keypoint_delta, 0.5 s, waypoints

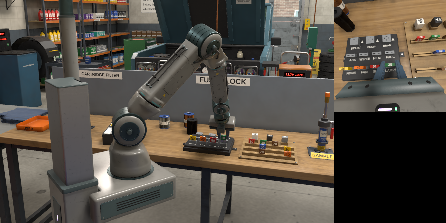R 256 542 1539, 17 82 55, 96 0 -29, 28. Base. Camera 615, 0 27 96, 100 0 0

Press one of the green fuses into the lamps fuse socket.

R500520500526500492473500508 B500500500
